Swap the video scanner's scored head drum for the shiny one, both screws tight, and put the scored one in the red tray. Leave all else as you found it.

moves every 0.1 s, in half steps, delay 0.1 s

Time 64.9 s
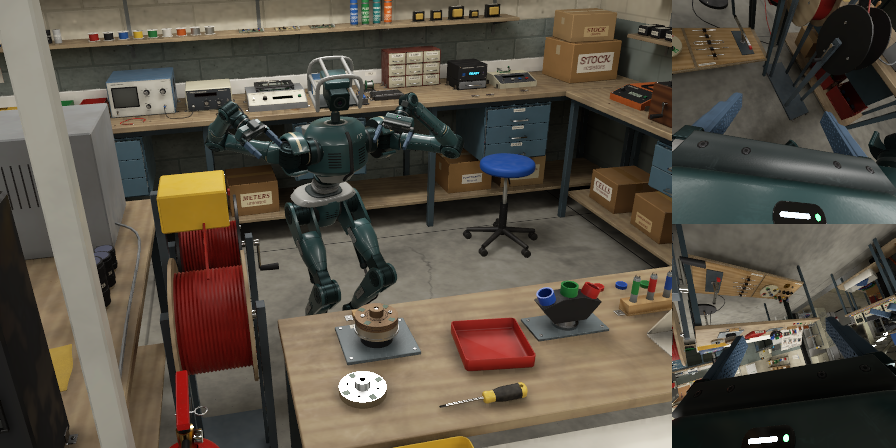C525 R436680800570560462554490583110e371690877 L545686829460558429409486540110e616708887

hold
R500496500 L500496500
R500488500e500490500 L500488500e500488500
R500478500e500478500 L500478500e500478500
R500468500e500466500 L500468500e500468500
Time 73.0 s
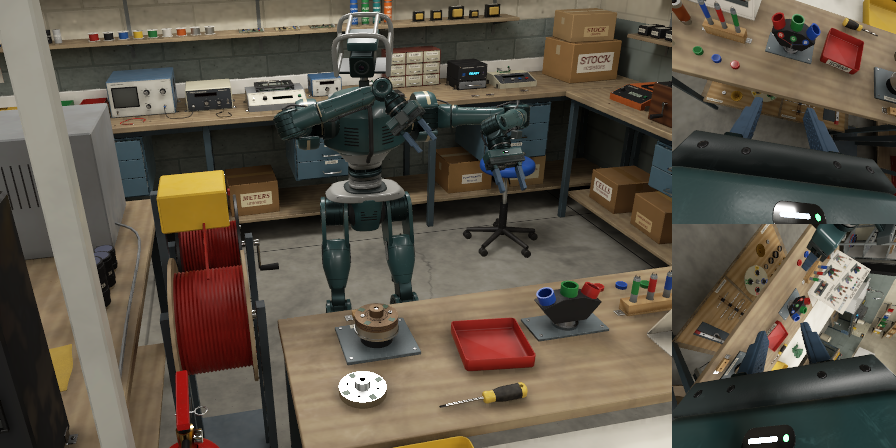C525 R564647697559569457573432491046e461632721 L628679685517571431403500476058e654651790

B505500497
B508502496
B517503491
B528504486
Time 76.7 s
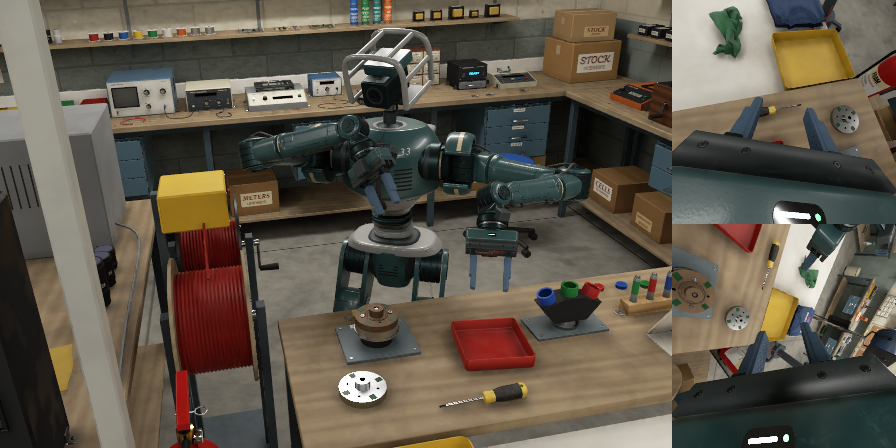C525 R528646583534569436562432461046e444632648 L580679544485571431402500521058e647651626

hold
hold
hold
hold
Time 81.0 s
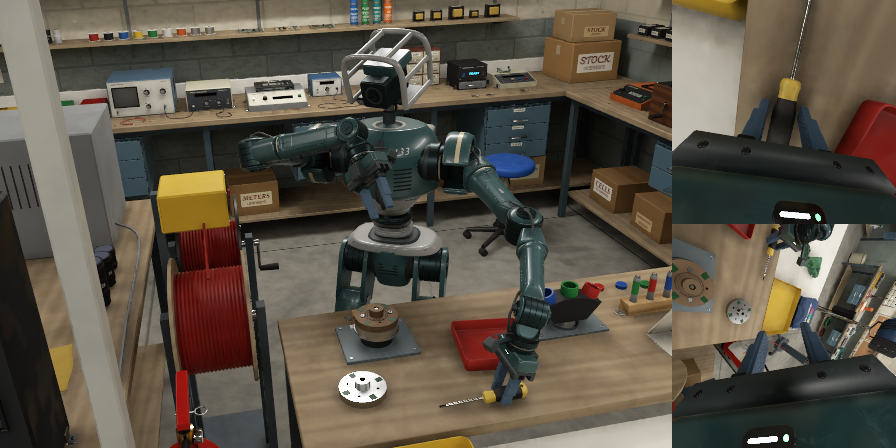C525 R524648580529569433561433457046e443632648 L587740530475597495480500598036e613671605

hold
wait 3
L500488500
L500474500
L500450500
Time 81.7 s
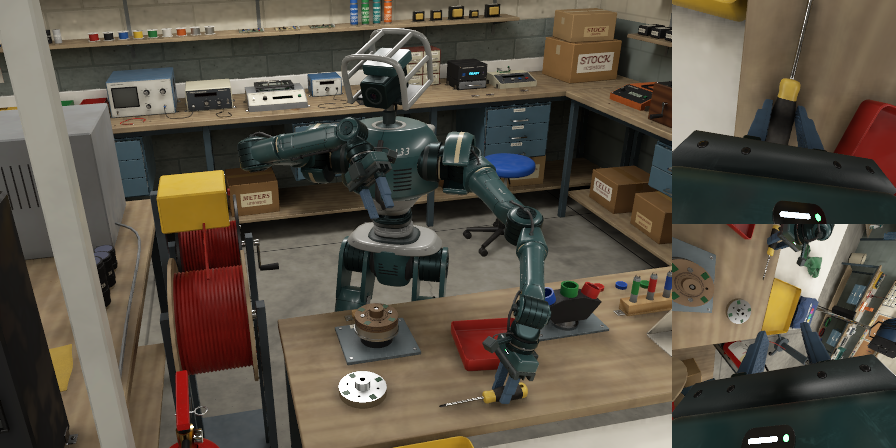C525 R524648580529569433561433457046e443632648 L587739530475597495480500598032e613670605

L496432501502498499500
L484420508506490500500
L468416518513480500500
L450420531521466499500
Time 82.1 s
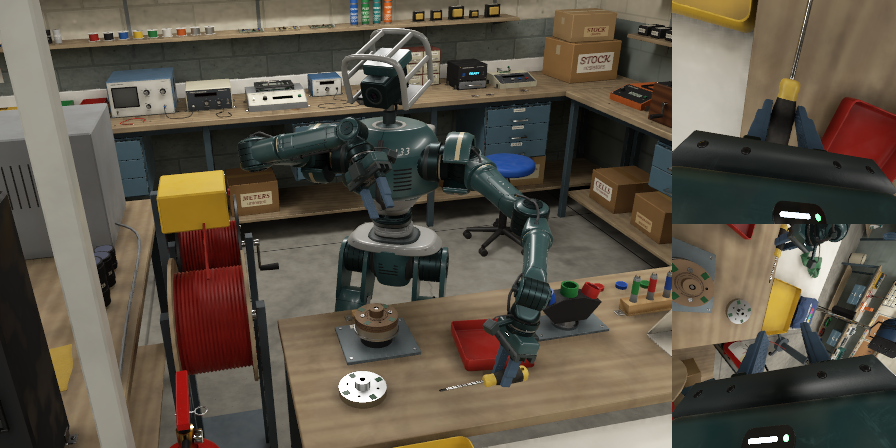C525 R524648580529569433561433457046e443632648 L585726531475597496477498597032e617664606

L431428543528452500500
L414436551534442500500e479468489
L408440556538438499500e469470486
R500508500499506503500 L404440557540436498500e467474487
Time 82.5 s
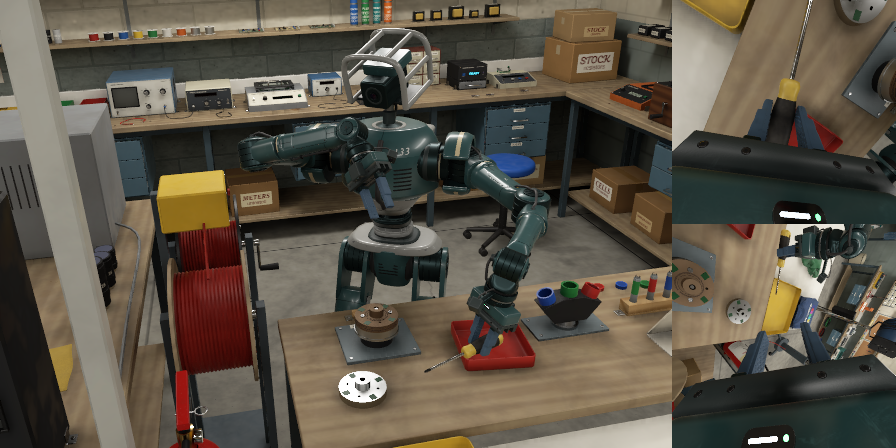C525 R524648580529569433561433457046e443632648 L572711539475597506448481583032e615657604

R499520503499512503500 L402440558540434498500
R500536504498520505500 L401440556540434498500
R498550505496528508500 L401440556540434498500
R498556505496532508500 L401440556540434498500
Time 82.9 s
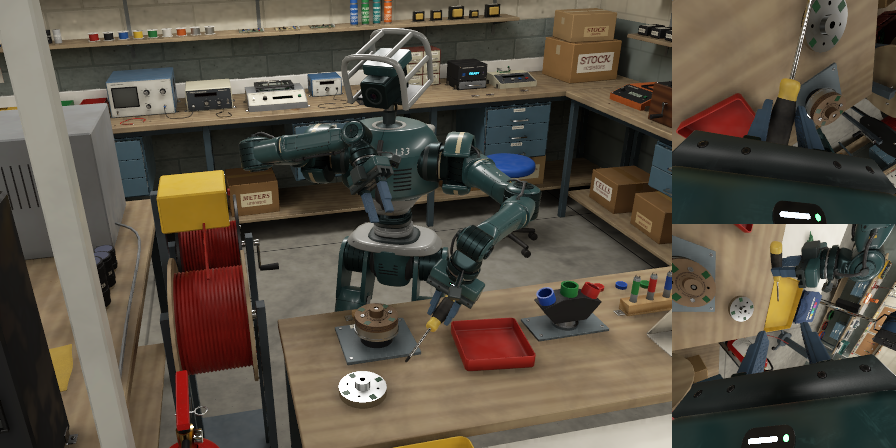C525 R524652581522569431558434453046e445632647 L551698551470593522417464542032e608652602

R498552505496532506500 L402438553538434499500
R498540505496524506500 L411444548534440500500
R500526504498516505500 L425454541530450500500
R501512502 L447466528521464499500
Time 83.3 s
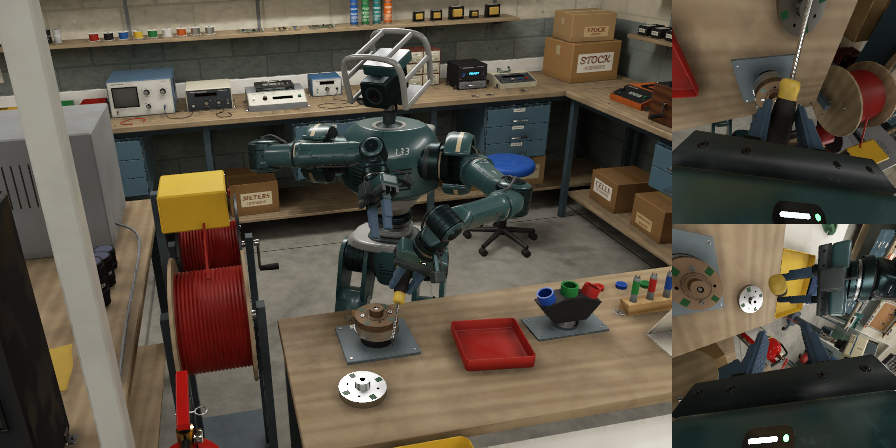C525 R523663582503567426550435443046e450633644 L531685562459586530409460490032e603649601

L466478517515476499500
L482490509
L494498502503496501500
hold
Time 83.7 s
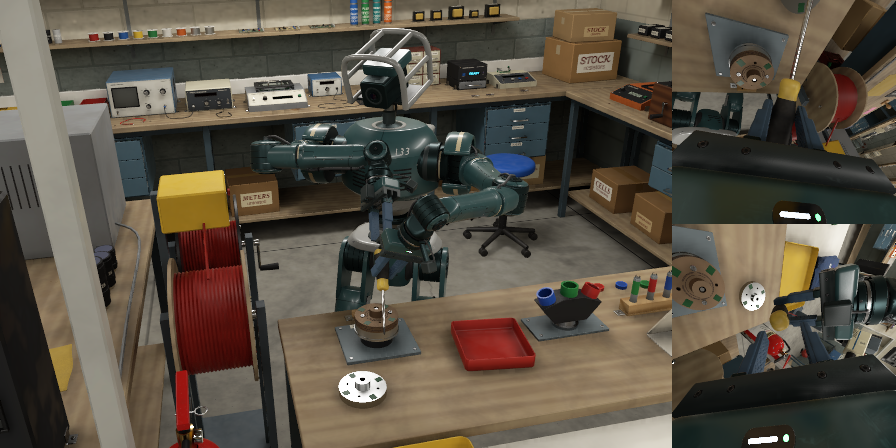C525 R523664582500567426549435442046e452633644 L522680567454583532413463468032e600648601

L502500499500500500500
hold
hold
hold
R497516491
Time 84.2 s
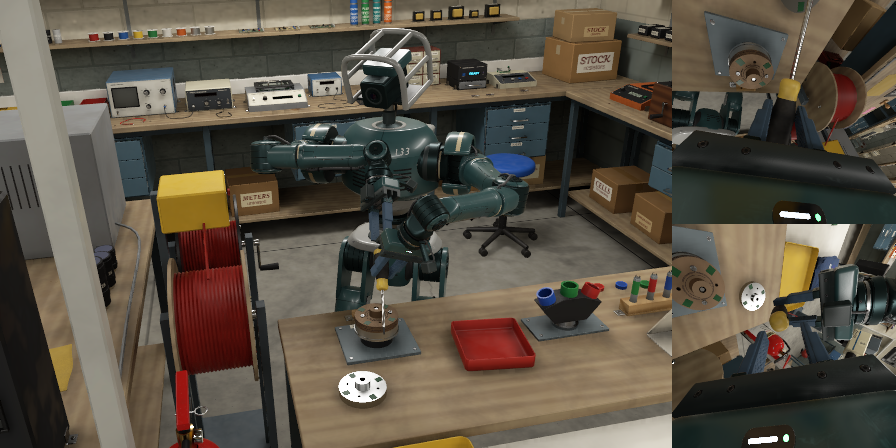C525 R523664582500567426549435442046e452633644 L522680567454583532413463468032e601648601

R495530481
R494540468502500499500
R499544462
R499544458
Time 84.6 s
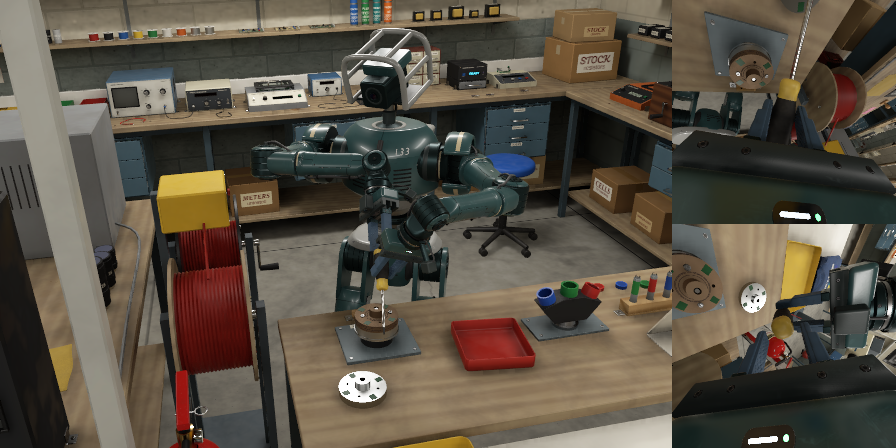C525 R523671577500567426549436441046e452636643 L522680567454583532413463468032e601648601

R500538460e510518492
R499530468
R500520477
R500512489
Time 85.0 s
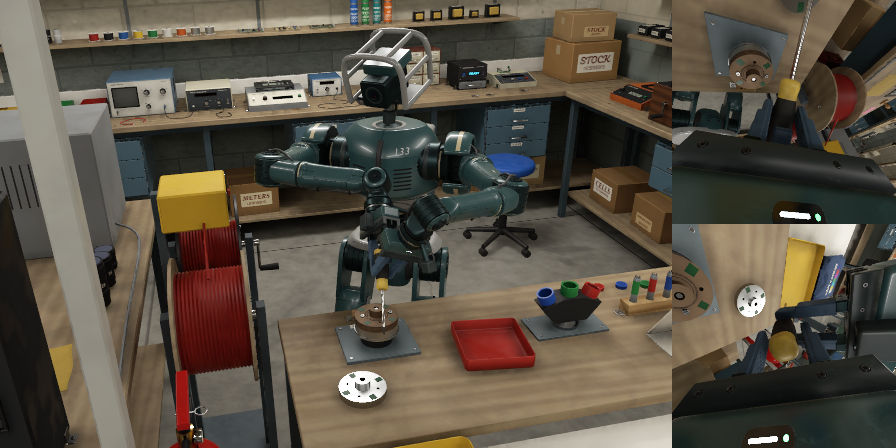C525 R523678569500567426549436441046e454640641 L522680567454583532413463468032e601648601

R500504496
hold
R500500500500500500460
R500500500500500500460
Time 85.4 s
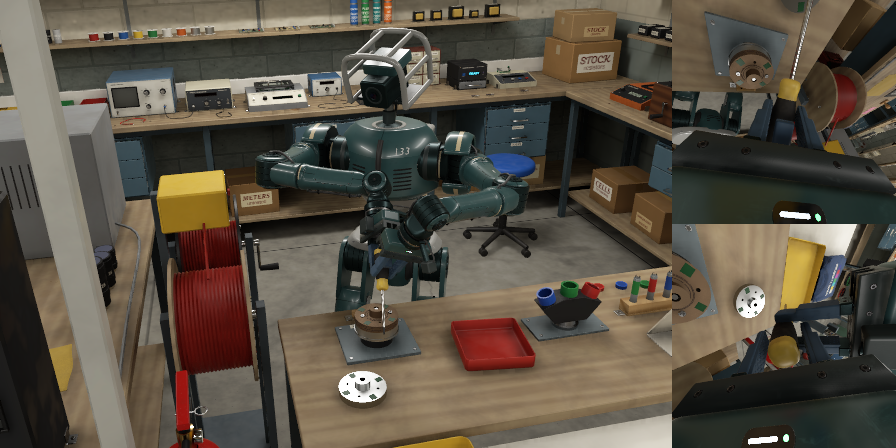C525 R523679568500567426549436441046e454642641 L522680567454583532413463468032e601648601

R500500500500500500460
R501500502500500500466
hold
hold
hold
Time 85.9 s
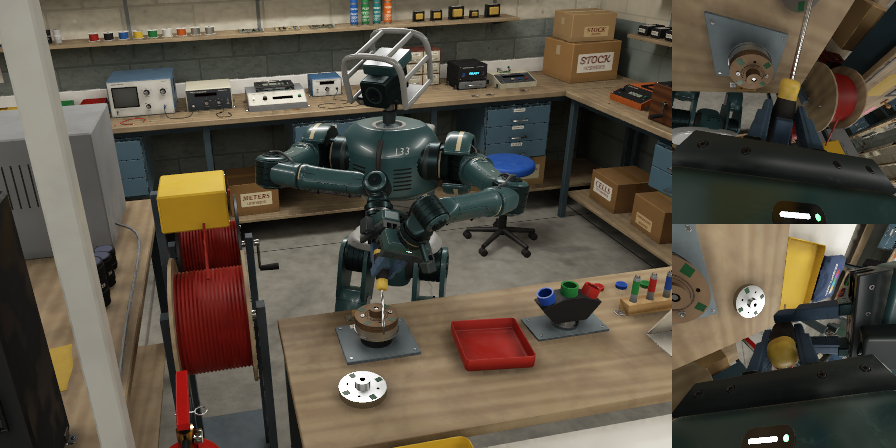C525 R523679568500567426549435441029e454642641 L522680567454583532413463468032e601648601

hold
L501498497500500500518
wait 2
R500498500
hold
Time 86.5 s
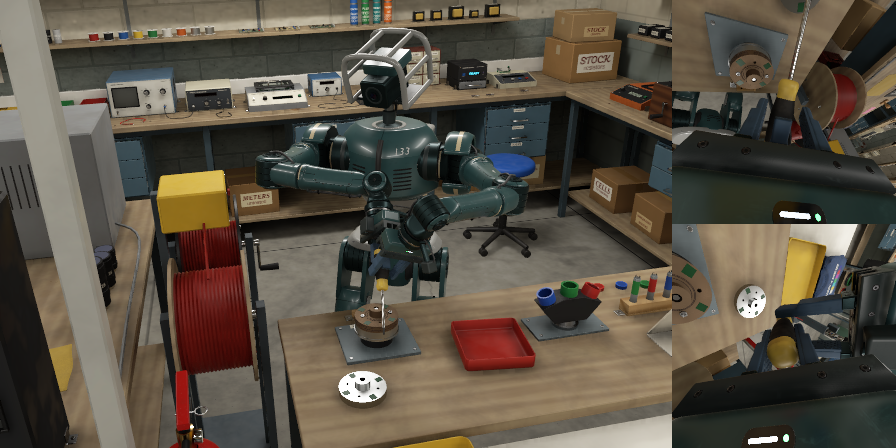C525 R523679569500568426549436441029e454642641 L522680567454583532413463468049e601648601

hold
L504494499
L512478491
L523458483
L532440477
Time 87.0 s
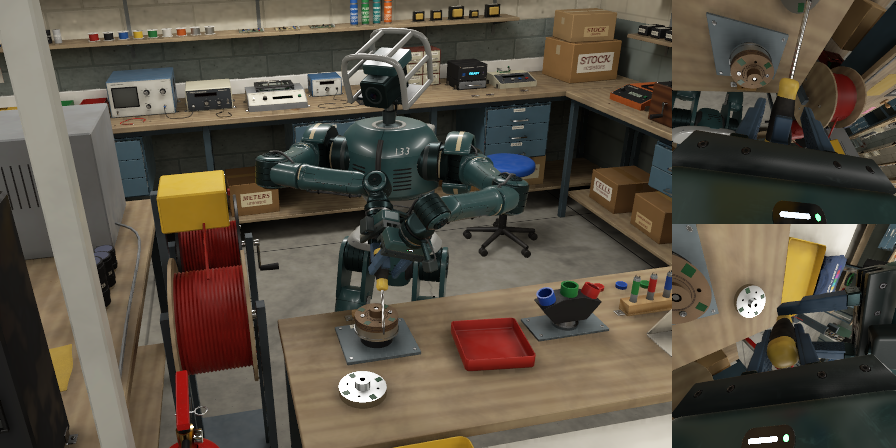C525 R523679568500568426549436441029e454642641 L523678566454583532413463468050e601647601

R501498502503496503500 L534438477
R503494507508488510500 L527448481
R507490519518474521500 L522474490496502500500
R509486529530460534500 L518502497489506498500
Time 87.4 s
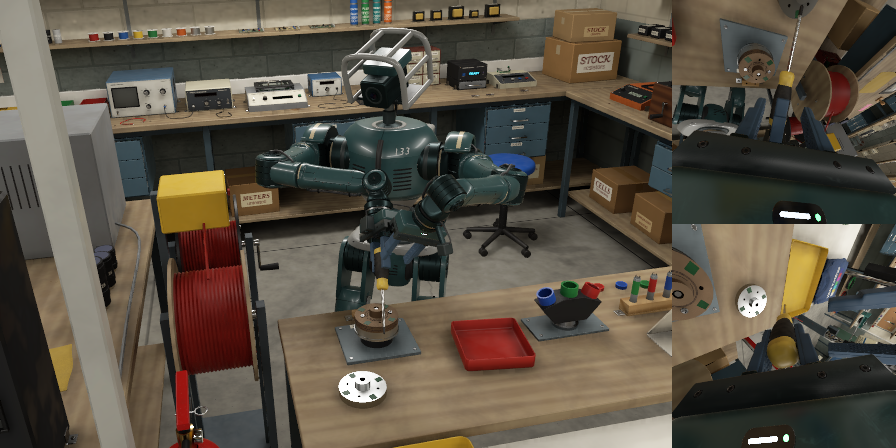C525 R523679570501571429556441442029e455639641 L530666561453583532413463468050e600640602

R512482538541444540500 L523526504475510496500
R514476548548428544500 L531546510462518495500
R516472554552416542500 L543560512449526495500
R516470556552410536500 L550572513438530493500
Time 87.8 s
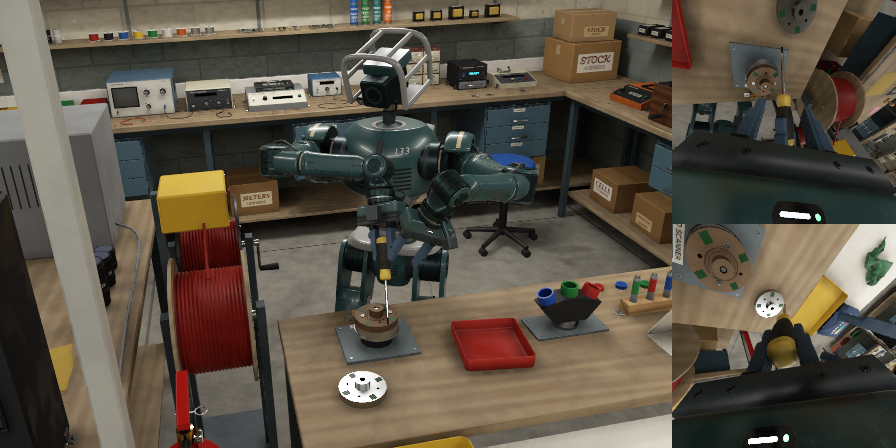C525 R525675577502587451586473457029e459634641 L535671562458588521410461482050e608642603

R515476552551414528500 L555576516431532494500
R511482547546422519500 L553574517430534494500e600526550
R510490537536438510500 L551574517431534492500e594528557
R505498526523456504500 L549572518431534492500e588530563
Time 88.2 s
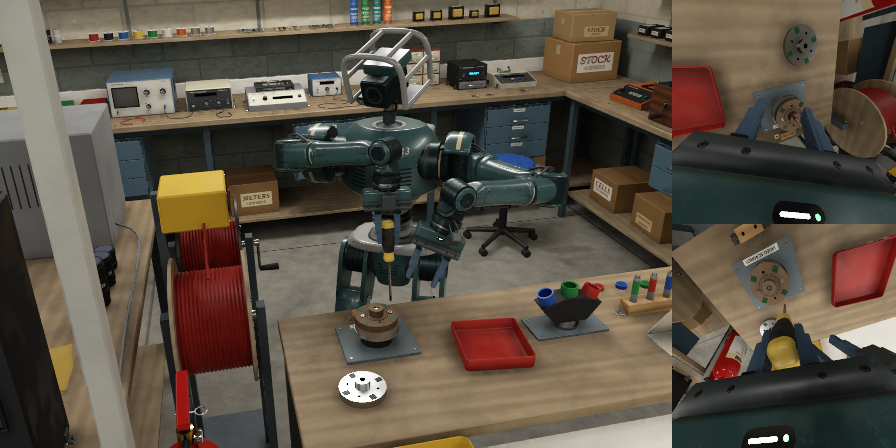C525 R528670588501599488599500512029e469631639 L546686565463592485408466521050e630648612

R501504515513476501500 L545566517435532492500e579532564
R500508506505490502500 L540556517442530494500e565526561
R500508500 L529542515454524496500e548520555
R499504498500500500500 L519528510469516497500
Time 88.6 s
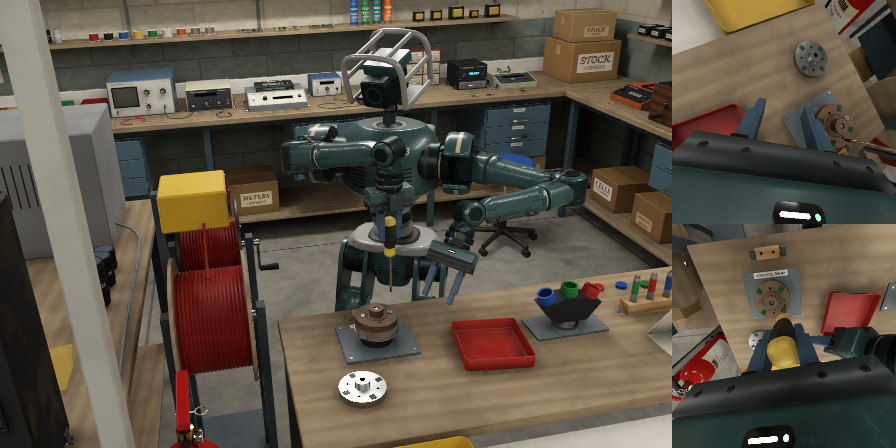C525 R529670592500600500594500533029e473632639 L556701568461579452415490552050e646654625

R499500498 L510516505482508498500
L504506500
L503502501
hold
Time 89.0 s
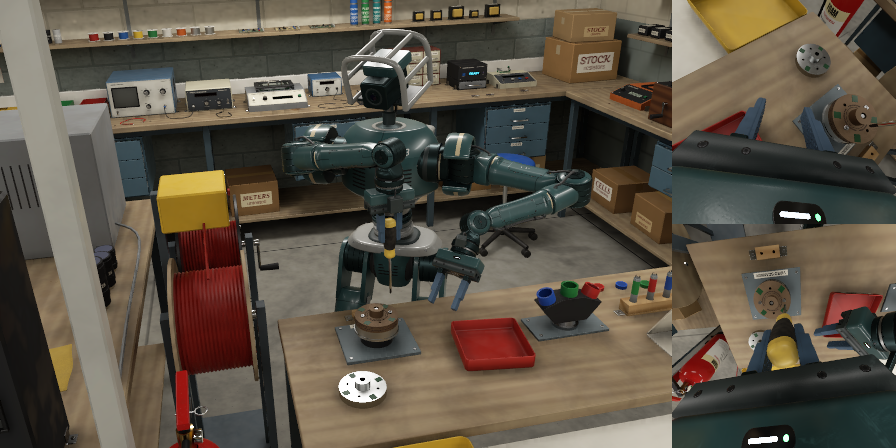C525 R529671591500600500594500533029e473633639 L559705570458571443420500560050e650656630

hold
hold
R500502500500548500500
R501504497500598500500
